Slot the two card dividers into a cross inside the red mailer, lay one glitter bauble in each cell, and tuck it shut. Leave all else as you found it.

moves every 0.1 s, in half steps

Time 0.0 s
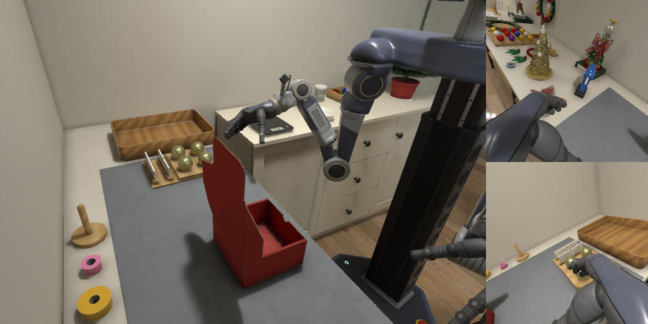C530 R504597458469562428408498539096t515488623i521606624m504606625r487607622l472604602e586631475 L577597325425565507498488599096t515512623i521394624m504394625r487393622l472396602e641630375

R502498501 L502498501
R502496501 L502496501
R502488501e500488500 L502488501e500488500
R502474501e503474499 L502474501e503474502
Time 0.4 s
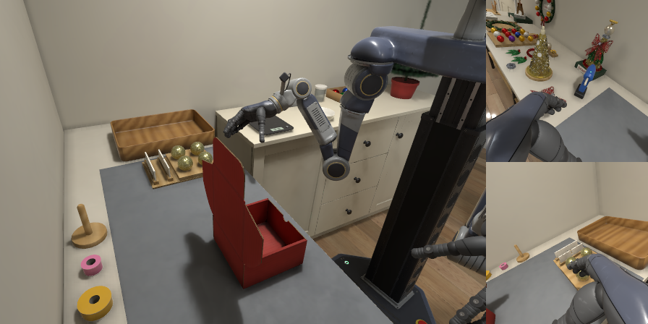C530 R503596458469562428408498539096t515488623i521606624m504606625r487607622l472604602e586631475 L577595325425566507498488599096t515512623i521394624m504394625r487393622l472396602e640629375

R502462501e504462500 L502462501e502462504
R503454499e497458501 L502454501e498458499
R502448501e487456499 L502448501e490454489
R502448501e487458499 L502448501e492456490
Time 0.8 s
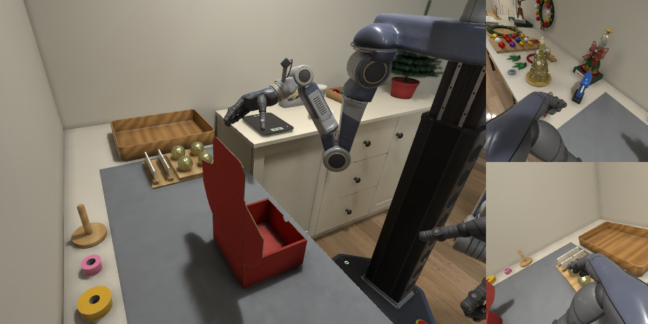C530 R503585458469562428408498539096t515488623i521606624m504606625r487607622l472604602e585621475 L577584325425565507498488599096t515512623i521394624m504394625r487393622l472396602e640619374

R502454501e497458501 L502456501e497458498
R502458501e502460501 L503460499e502460501
R503460502e502460501 L503458499e500460500
R502458501e500460500 L502458501e498460499
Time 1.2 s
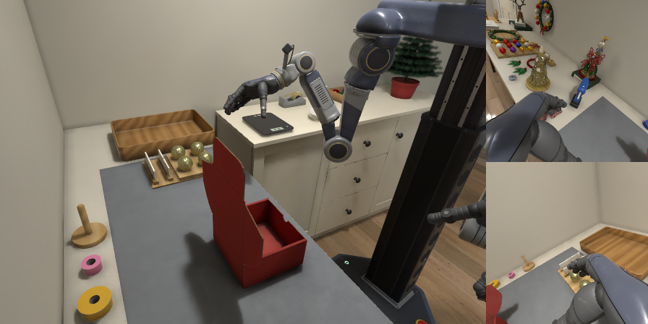C530 R504575458469562428408498539096t515488623i521606624m504606625r487607622l472604602e584612475 L577575325425565507498488599096t515512623i521394624m504394625r487393622l472396602e639610373

R503458499e500460500 L502458501e500460500
R503458499e501460498 L502458501e500460500
R502460501e503460499 L502460501e502460501
R502460501e500460500 L502458501e502460501
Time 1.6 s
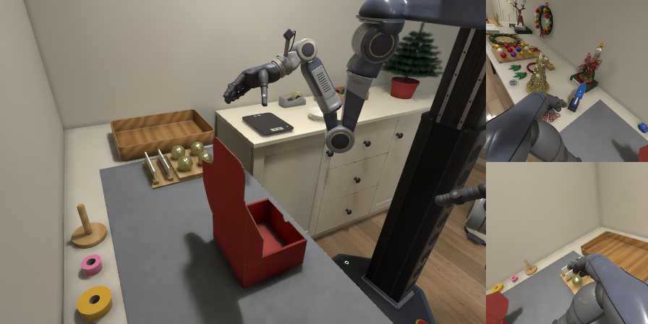C530 R503566458469562428408498539096t515488623i521606624m504606625r487607622l472604602e584603475 L577566325425565507498488599096t515512623i521394624m504394625r487393622l472396602e639601373

R502458501e500460500 L503458502e500460500
R502460501e503460499 L503460502e502460504
R502460501e503460499 L502460501e502460504
R502462501e507460500 L502462501e504460505
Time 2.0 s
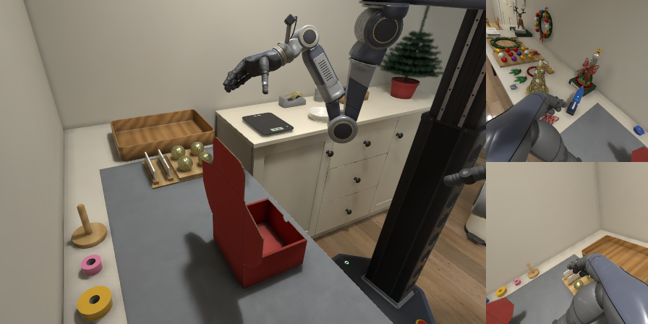C530 R503557458469562428408498539096t515488623i521606624m504606625r487607622l472604602e584594475 L577557325425565507498488599096t515512623i521394624m504394625r487393622l472396602e639592373

R502470501e517462499 L502472501e511464512
R503482502e514476500 L502484501e510478511
hold
R502498501
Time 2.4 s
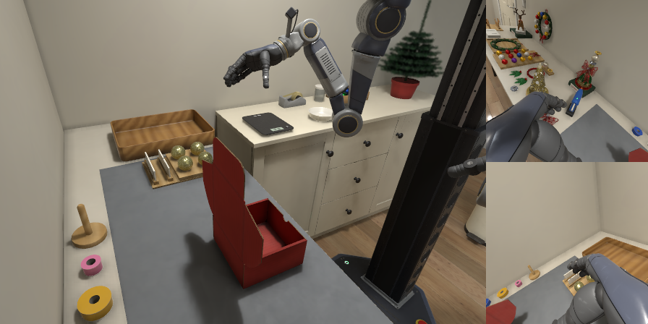C530 R504555458469562428408498539096t515488623i521606624m504606625r487607622l472604602e587589475 L577554325425565507498488599096t515512623i521394624m504394625r487393622l472396602e641587375

hold
hold
hold
B501498498
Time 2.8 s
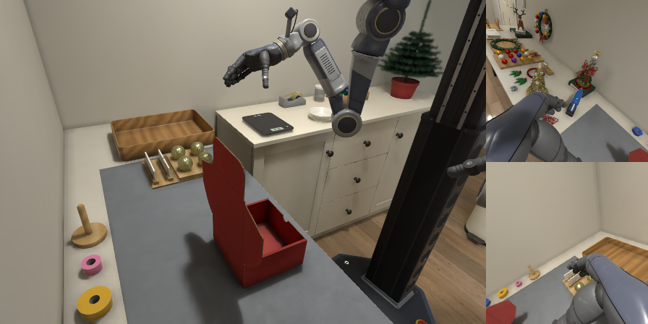C530 R503555458469562428408498539096t515488623i521606624m504606625r487607622l472604602e586589475 L577554325425565507498488599096t515512623i521394624m504394625r487393622l472396602e641587375

B506488492
B513474483
B519462475
B522457472
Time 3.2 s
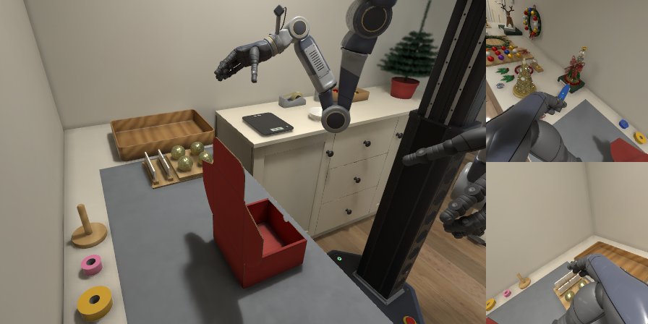C530 R493554472464562431410498544096t515488623i521606624m504606625r487607622l472604602e578589483 L559554336425565511504488599096t515512623i521394624m504394625r487393622l472396602e628587381

L491498508 B521460474
B516469480
B508484489
hold
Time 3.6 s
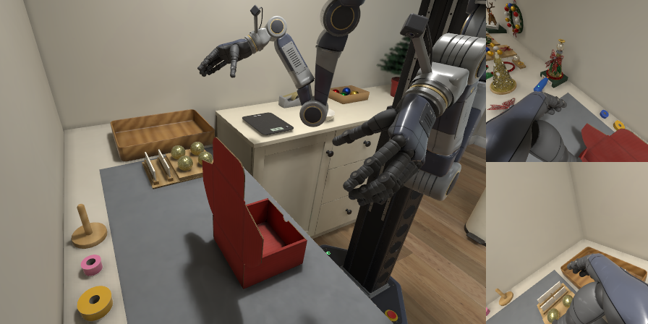C530 R481556488461562432413499549096t515488623i521606624m504606625r487607622l472604602e567589494 L540554348426566514509489599096t515512623i521394624m504394625r487393622l472396602e611587389

hold
hold
hold
hold
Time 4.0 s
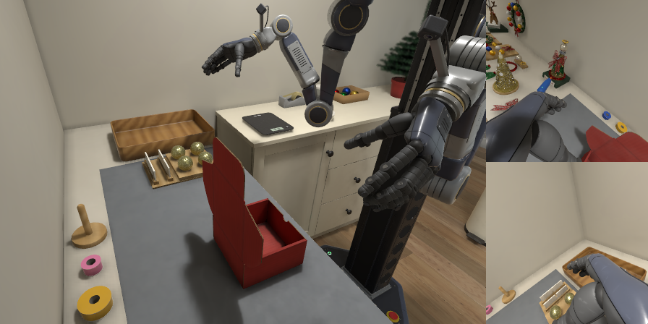C530 R484554485461562432413498549096t515488623i521606624m504606625r487607622l472604602e568589494 L543554345426565515509488599096t515512623i521394624m504394625r487393622l472396602e611587389

hold
hold
hold
hold
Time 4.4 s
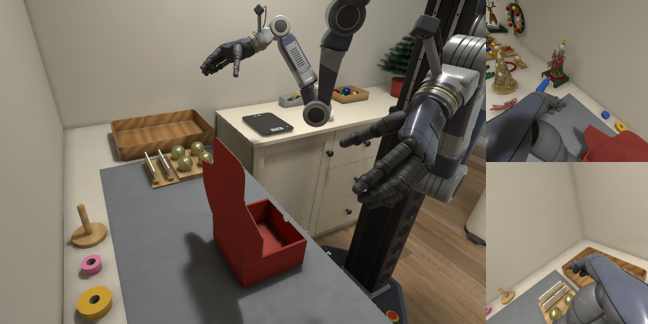C530 R484554486461562432413498549096t515488623i521606624m504606625r487607622l472604602e568589494 L542554346426565515509488599096t515512623i521394624m504394625r487393622l472396602e611587389

hold
L499500502498502499500
L496500503495506497500
L495502502489514495500
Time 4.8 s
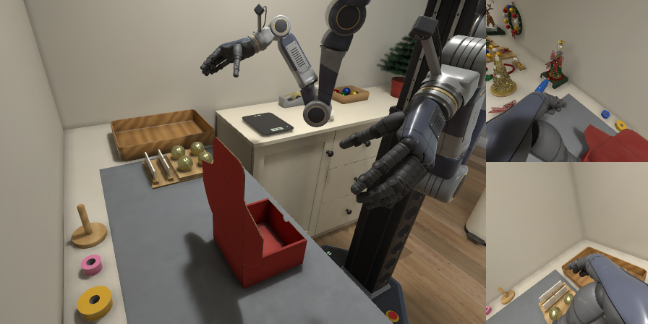C530 R483555486461562432413498549096t515488623i521606624m504606625r487607622l472604602e568589494 L542554346427567515512491599096t515512623i521394624m504394625r487393622l472396602e611587389

L494504499483522489500e505498485
L492506498476530486500
L490508497469538482500e510498476
L489514499463544480500e517496470
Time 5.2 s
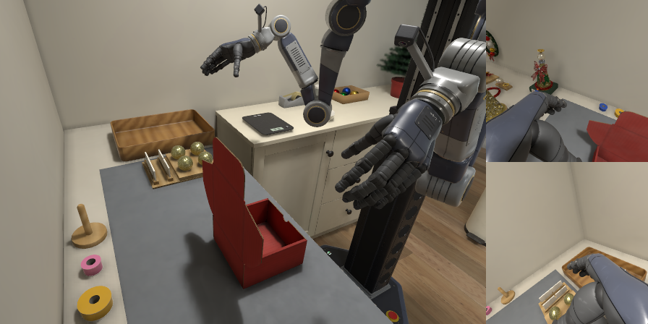C530 R484555486461562432413498549096t515488623i521606624m504606625r487607622l472604602e568589494 L540557346441579517537508593096t515512623i521394624m504394625r487393622l472396602e612586385

L493518496460546478500e521496470
L496522494460548478500e522496473
L498524490457550479500e524496474
L502528487457550479500e528494474
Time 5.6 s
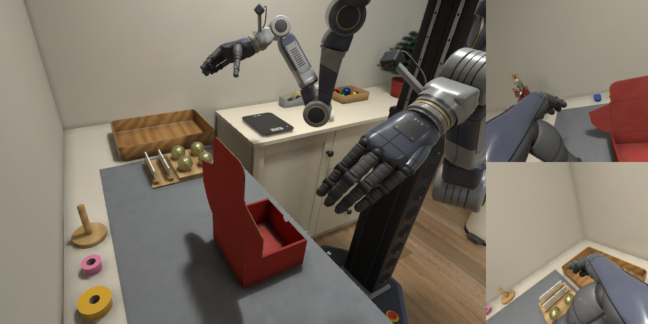C530 R484554486461562432413498549096t515488623i521606624m504606625r487607622l472604602e568589494 L539563344461592508570524567096t515512623i521394624m504394625r487393622l472396602e618585379

L506530487461548479500e529494477
L509530487464544482500e529494481
L511528487467538486500e528496485
L511526487473532487500e525496486
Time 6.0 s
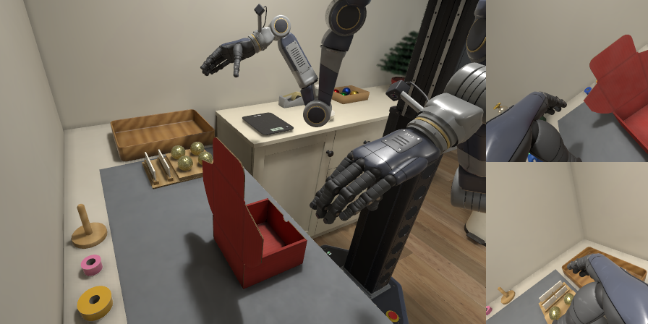C530 R484555486461562432413498549096t515488623i521606624m504606625r487607622l472604602e568589494 L541569340474596494590527534096t515512623i521394624m504394625r487393622l472396602e624584374

L510522489480526490500e521496490
L508516493486518493500e516496495
L506508496493510496500e509498495
L504502500498504499500
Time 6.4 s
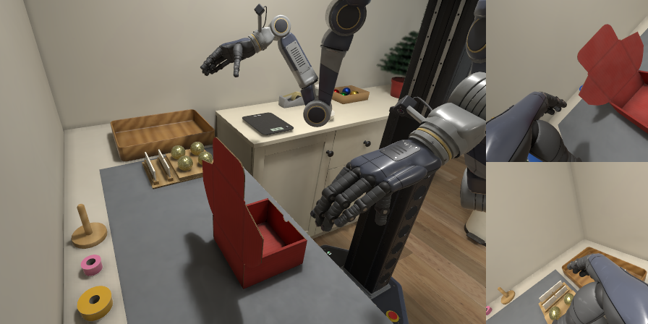C530 R484554486461562432413498549096t515488623i521606624m504606625r487607622l472604602e568589494 L543572338477597488595525521096t515512623i521394624m504394625r487393622l472396602e628583373

hold
L502498501
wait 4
L503498504
hold
hold
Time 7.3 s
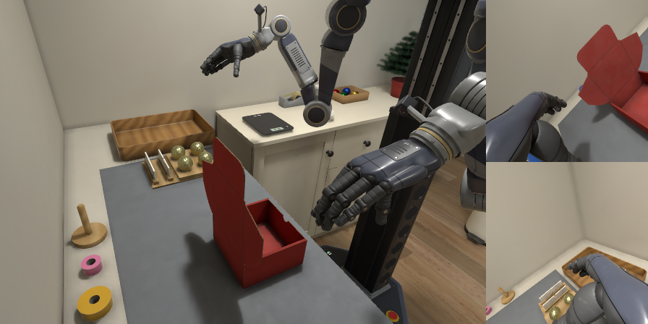C530 R484554486461562432413498549096t515488623i521606624m504606625r487607622l472604602e568589494 L543572338477597488595525521096t515512623i521394624m504394625r487393622l472396602e628584373

L502498501
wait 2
R500500496504496502500
R495500487509488504500
R491500478515480505500
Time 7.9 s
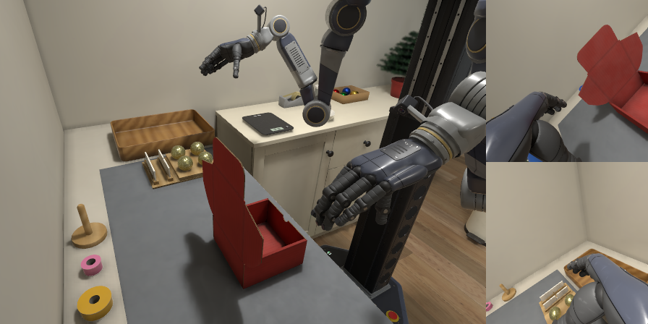C530 R483555484464565433410494543096t515488623i521606624m504606625r487607622l472604602e567589494 L543572338477597488595525521096t515512623i521394624m504394625r487393622l472396602e628584373

R489502468522474509500e484498514
R488504461530468512500e486498520
R489506459535462515500e481496520
R489510454539458517500e478494523
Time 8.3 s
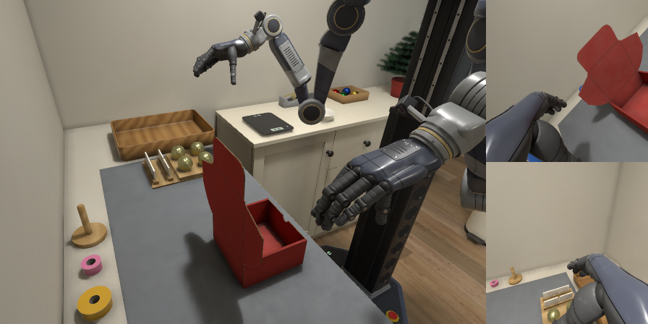C530 R480556476473575440404480519096t515488623i521606624m504606625r487607622l472604602e563588497 L543572338477597488595525521096t515512623i521394624m504394625r487393622l472396602e628584373

R489516454543456517500e476494526
R491522455547454518500e477492529
R493526459547454518500e481492531
R494532466543456517500e482492531
